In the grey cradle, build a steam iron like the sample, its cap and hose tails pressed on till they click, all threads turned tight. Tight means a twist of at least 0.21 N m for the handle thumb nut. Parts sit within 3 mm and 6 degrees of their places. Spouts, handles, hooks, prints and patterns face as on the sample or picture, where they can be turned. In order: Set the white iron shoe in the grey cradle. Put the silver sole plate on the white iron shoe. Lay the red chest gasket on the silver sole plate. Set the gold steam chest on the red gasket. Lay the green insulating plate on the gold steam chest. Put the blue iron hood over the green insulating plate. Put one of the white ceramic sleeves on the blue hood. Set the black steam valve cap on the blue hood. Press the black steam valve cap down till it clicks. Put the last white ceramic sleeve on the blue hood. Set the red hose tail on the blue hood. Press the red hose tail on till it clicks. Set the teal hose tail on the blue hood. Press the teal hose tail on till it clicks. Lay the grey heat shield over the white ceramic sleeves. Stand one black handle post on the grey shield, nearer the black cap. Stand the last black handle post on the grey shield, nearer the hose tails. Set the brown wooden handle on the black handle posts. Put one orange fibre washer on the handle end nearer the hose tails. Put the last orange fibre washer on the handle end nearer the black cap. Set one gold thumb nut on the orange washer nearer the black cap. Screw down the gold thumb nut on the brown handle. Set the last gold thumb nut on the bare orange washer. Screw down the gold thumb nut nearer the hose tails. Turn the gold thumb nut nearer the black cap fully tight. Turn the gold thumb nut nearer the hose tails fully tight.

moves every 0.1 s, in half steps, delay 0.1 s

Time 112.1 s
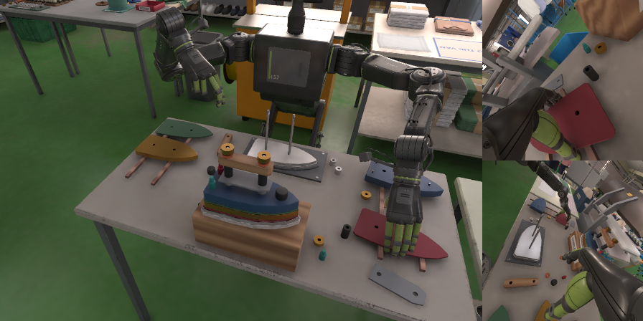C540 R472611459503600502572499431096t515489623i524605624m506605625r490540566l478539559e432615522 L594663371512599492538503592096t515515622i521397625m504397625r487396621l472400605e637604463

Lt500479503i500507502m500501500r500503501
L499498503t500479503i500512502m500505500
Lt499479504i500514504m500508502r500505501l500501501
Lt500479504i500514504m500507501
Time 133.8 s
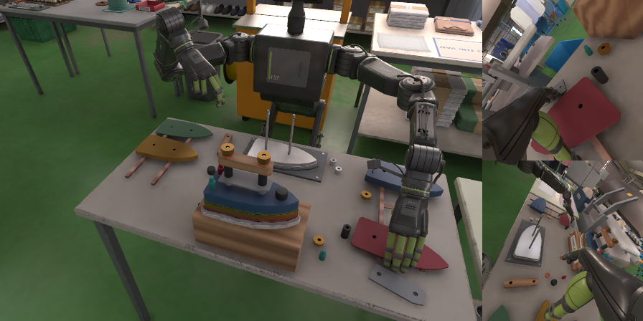C540 R472611459503600502572499431096t515489623i524605624m506605625r490540566l478539559e432615522 L593664363511599490550503587096t515520618i521386620m504386621r487385617l472388597e628609458

Lt500490504i500512503m500511502r500511502l501511506
Li500499500r500506500
Lt501500500i500496499m500501500r500505500
Lt500496501i500507502r500505500l500502501
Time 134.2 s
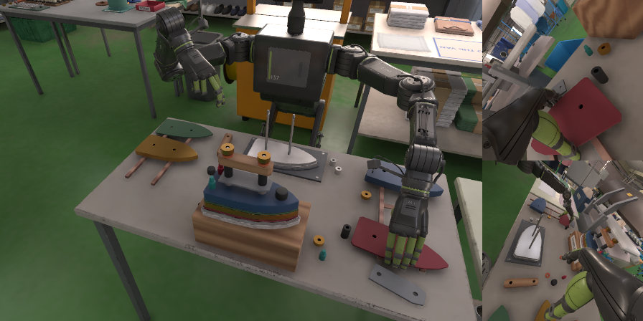C540 R472611459503600502572499431096t515489623i524605624m506605625r490540566l478539559e432615522 L593664363511599490550503587096t515513623i521396624m504399625r487399621l472402605e628609458

Lt500491503i500512503m500503501r500502500
Lt499485504i500510502m500504501r500501500
Lt500483504i500506501r500502500
Lt500485504m500501500
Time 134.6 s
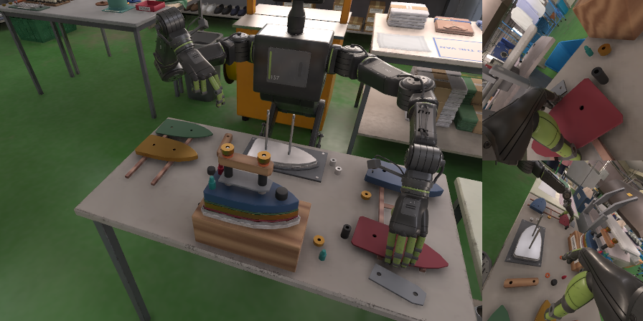C540 R472611459503600502572499431096t515489623i524605624m506605625r490540566l478539559e432615522 L593663363510599490550504587096t515515622i521398625m504401626r487402621l472404606e628609458

Li500506501
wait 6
Li500505501r500502501
hold
L500500504501498497500
L505498509501494497500t501485504r500501500
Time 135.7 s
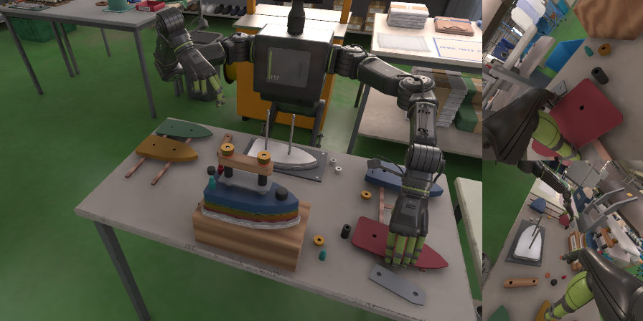C540 R472611459503600502572499431096t515489623i524605624m506605625r490540566l478539559e433615522 L593663363511599490550504587096t515514622i521398625m504401626r487403622l472404606e628609458

L510496513500492500500
L512498516501490502500
L512498516500488500500
L512498516502488499500
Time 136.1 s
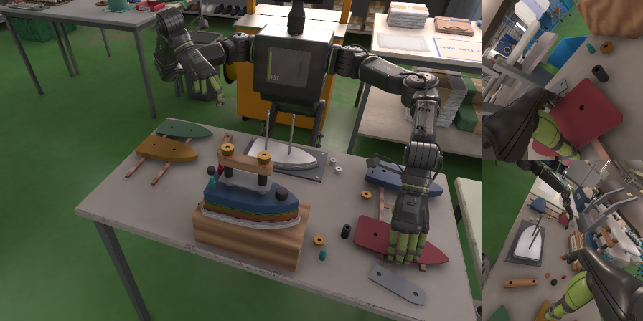C540 R472611459503600502572499431096t515489623i524605624m506605625r490540566l478539559e433615522 L594663365511599490544504590096t515514622i521398625m504400626r487403622l472404606e631607460

L514498515502488499500
L512498516502488499500t500485504i501504501
L510498513502490499500
hold
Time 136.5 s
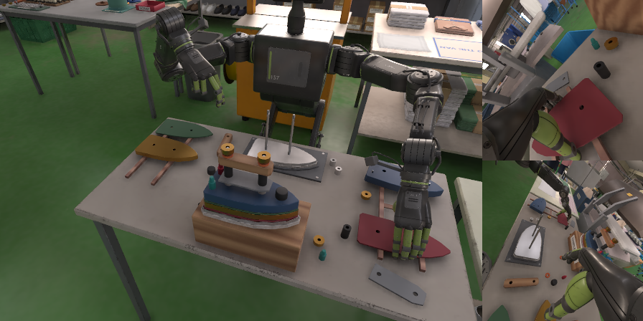C540 R472611459503600502572499431096t515489623i524605624m506605625r490540566l478539559e433615522 L597663368512599492536503593096t515514622i521397625m504400626r487403622l472404606e635606462

hold
L499498503500500500500
hold
hold
hold
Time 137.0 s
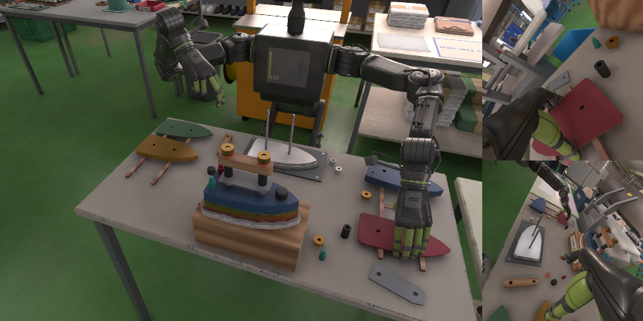C540 R472611459503600502572499431096t515489623i524605624m506605625r490540566l478539559e433615522 L597663368512599492535503594096t515514623i522397625m504400626r487403622l472404606e635605462

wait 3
Lt500488503i500504501
Lt500495501i500501500m500501500r500501500
Lt500501500i500499500m500499500r500499500l500499500
Lt500503499i500496499m500497500r500497500l500497499
Lt500504498i500494498m500494500r500495500l500496498
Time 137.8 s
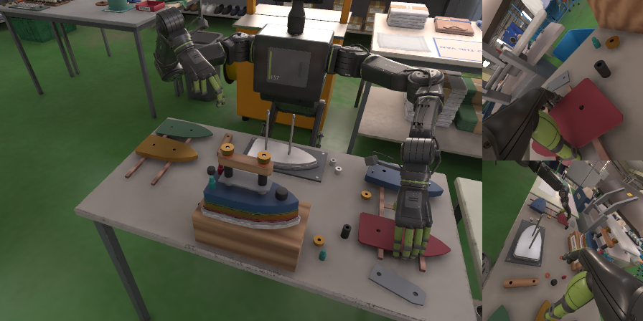C540 R472611459503600502572499431096t515489623i524605624m506605625r490540566l478539559e433615522 L597663368512599492535503594096t515515622i521397625m504400626r487402622l472403606e635605462

Lt498510494i500488494m500486495r500483495l500488493
Lt500506496i500491495l500485490
Lt500502498i500493496
Lt501498500i500496497m500497498
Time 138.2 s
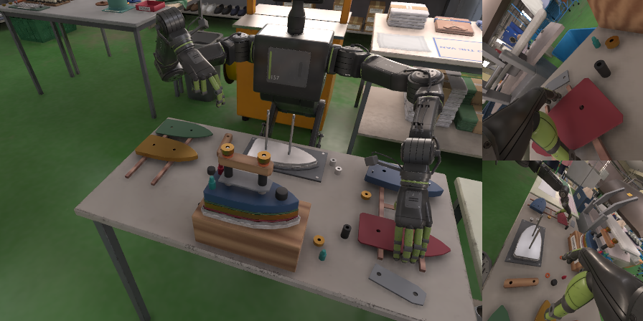C540 R472611459503600502572499431096t515489623i524605624m506605625r490540566l478539559e433615522 L597663368513599493535503594096t514524617i521389622m504387621r487386617l472390598e635605462

Lt501500500i500496497
Lt501500500i500496497l499499500
Li500496497
Lt500499500i500496497
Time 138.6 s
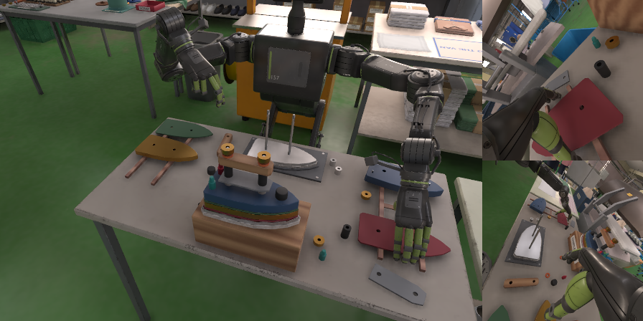C540 R472611459503600502572499431096t515489623i524605624m506605625r490540566l478539559e433615522 L597663368513599493535503594096t516522618i521389622m504385620r487385617l472387596e635605462

Li500496497
Li500496497
Li500496497
Li500496497
Li500497497
Li500497497
Li501496497
Li501496497
Li501496497
Li500496497
Li500496497
Li500496497
Li500496497
Li500496497
Li500496497
Li500496497
Li500496497
Li500496497
Li501497497
Li501497497
Li500496497
Li500496497
Li500496497
Li500496497
Li500496497
Li500496497
Li501496497
Li501496497
Li500496497
L498498504i500496497
L492498507i500496497
L488496512i500496497
L488496512i500496497
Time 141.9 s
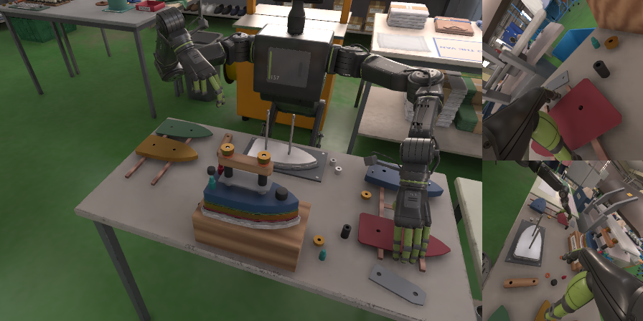C540 R472611459503600502572499431096t515489623i524605624m506605625r490540566l478539559e433615522 L597663369512599493535503594096t516521618i521389622m504385620r487385617l471387596e635605462

L489498509i500497497
Li501497497
Li501496497
L499496503i501496497
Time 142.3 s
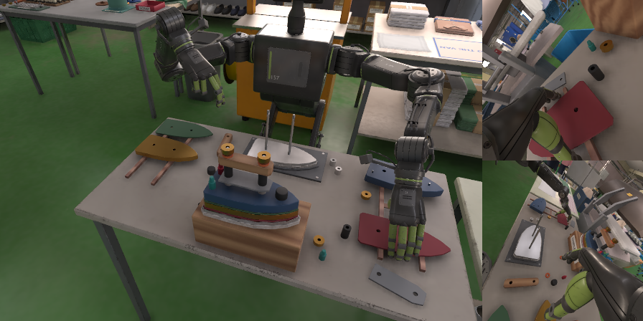C540 R472611459503600502572499431096t515489623i524605624m506605625r490540566l478539559e433615522 L595663370512599492535503594096t516521618i521389622m504385620r487385617l471387596e636605462

Li500496497
Li500496497
Li500496497
Li500496497
Li500496497
Li500496497
Li500496497
Li500496497
Li500496497
Li501496497
Li501496497
Li501497497
Li500497497
Li500497497
Li500496497
Lt500496503i500503501m500505503r500505503l500504503
Lt500489506i500510503m500512505r500512505l501510507
Lt500488506m500512505r500512504l501510507
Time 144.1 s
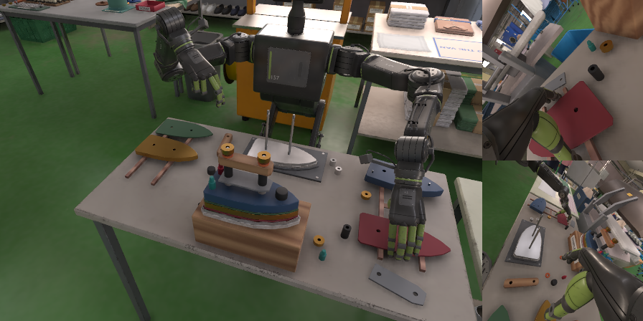C540 R472611459503600502572499431096t515489623i524605624m506605625r490540566l478539559e433615522 L595663370512599493535503594096t515519619i521393623m504387622r487387618l471389598e636605462

Lt500495502i500501501m500499500
Lt500493501i500501500m500496498l500503502
Lt501487502i500505501m500497498
Lt500485503i500510503m500502500
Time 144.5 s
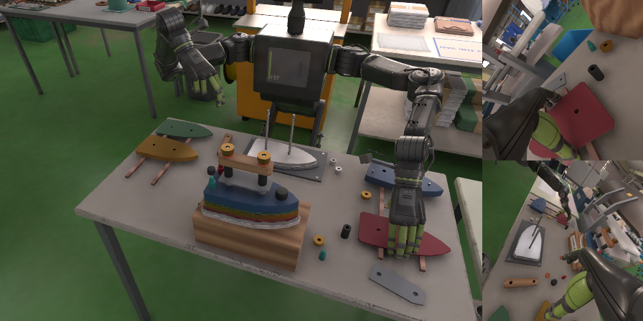C540 R472611459503600502572499431096t515489623i524605624m506605625r490540566l478539559e433615522 L595663370513599493535503594096t515514622i521396625m504391623r487397621l472398603e636605462

Li500511503
Lt500488503i499514504m500504502r500502500l500501501
Lm500503501
Lt501488503
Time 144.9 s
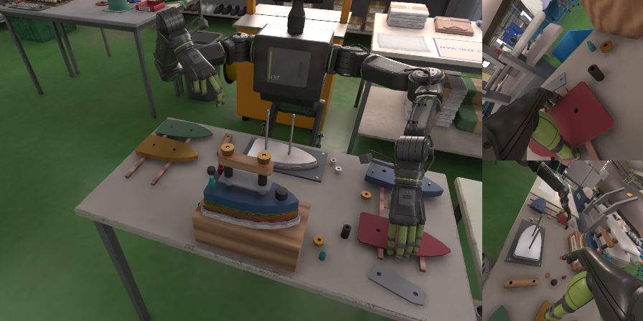C540 R472611459503600502572499431096t515489623i524605624m506605625r490540566l478539559e433615522 L595663370512599492535503594096t515511622i521396625m504395624r487398621l472399604e636605462

Lt501486503i500514503m500502500r500502500l500501501
hold
hold
Li499511503r500502501
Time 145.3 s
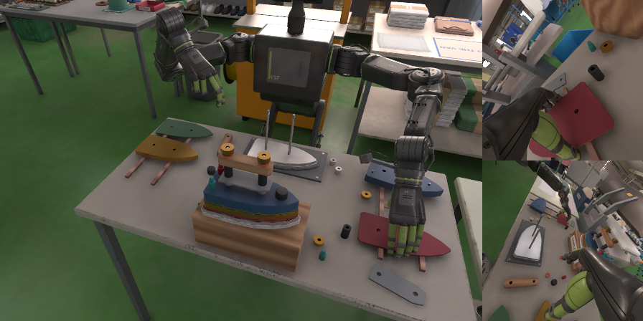C540 R472611459503600502572499431096t515489623i524605624m506605625r490540566l478539559e433615522 L595663370512599492535503594096t515512622i521397625m504397624r487400621l472401605e636605462

Lt501490503i499509502m500499500
Lt501494502i499508502m500498500
hold
Lt502487503i500509502
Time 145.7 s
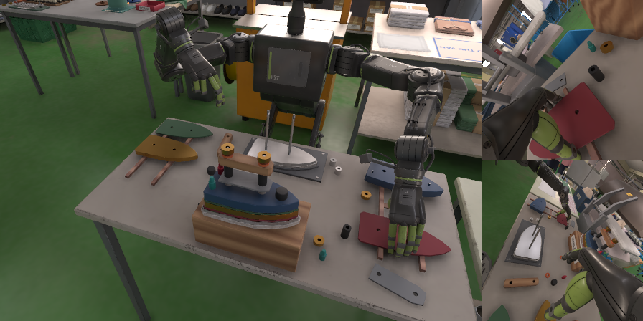C540 R472611459503600502572499431096t515489623i524605624m506605625r490540566l478539559e433615522 L594663370512599492535503594096t515515622i520398625m504396625r487401622l473402606e636605462

Lt502482504i500510502m500502500r500501500
Lt501481504
hold
Lm500500501
L499500503t501484504
L499498503
L501494502
L501490502
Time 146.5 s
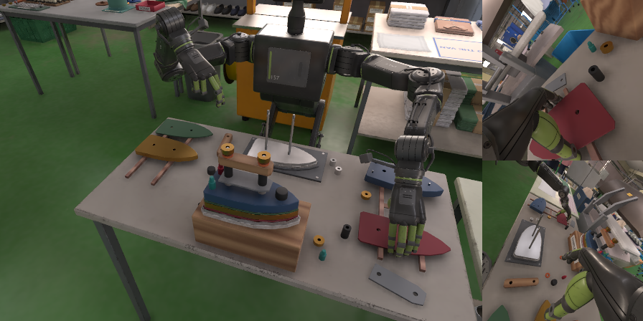C540 R472611459503600502572499431096t515489623i524605624m506605625r490540566l478539559e433615522 L595663370512599492535503594096t515514622i520398625m504397625r487402622l473402606e636605462

L499488503t501482504i500510502
L499486503
hold
hold
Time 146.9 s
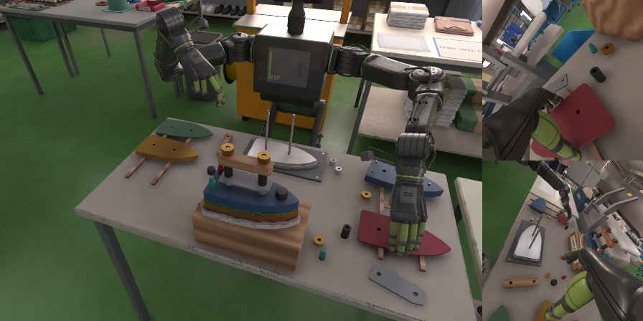C540 R472611459503600502572499431096t515489623i524605624m506605625r490540566l478539559e433615522 L595660370512599492535503594096t515511623i520401626m504397625r487402622l473402605e636604462

Lt500483503i500508499m500505500r500501500l500502501
Li501507499
Ll500502501
Lt500491501m500503500r500501500l500503501
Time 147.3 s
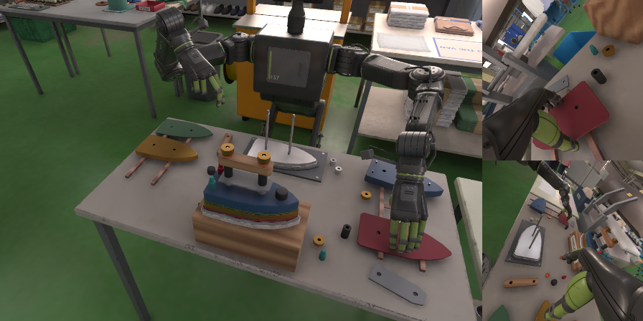C540 R472611459503600502572499431096t515489623i524605624m506605625r490540566l478539559e433615522 L594660370512599491535504594081t516499626i520406626m504401625r487403622l473403606e636604463

Lt500495500i500506500
Lt500499500i500505500m500501500l500502501
Ll500501501
Lt500500499i501504500l500502501
Lt500502499i501502500
